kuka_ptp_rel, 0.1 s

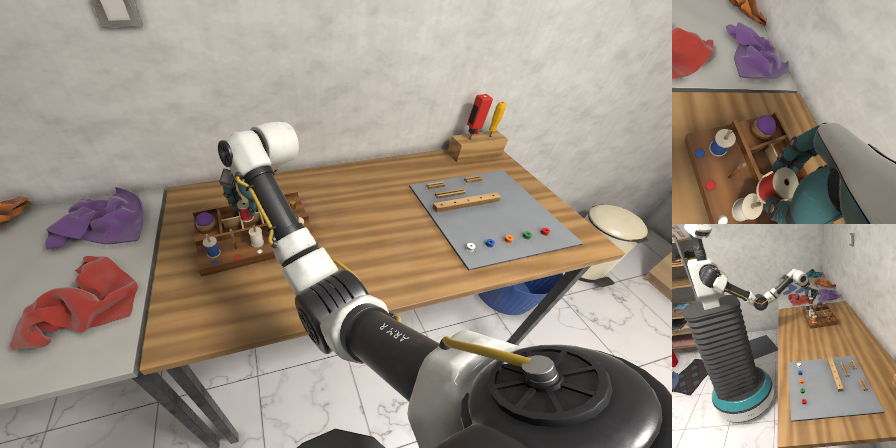R joints 47 5 77 17 -86 -17, 650 -228 952, 0 2 -100, 95 32 1, 24, tips 15 26 124, 24 64 126, 6 65 125, -10 43 56, -22 42 51. Torso joints 348. Base. Head -37 43. Camera 77 -53 1452, 56 -44 -70, -60 -80 2

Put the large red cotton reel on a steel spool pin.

PTP_REL {A1 0.38, A2 -0.83, A3 -1.47, A4 -0.73, A5 0.94, A6 -1.13}
GRIP(9.7)
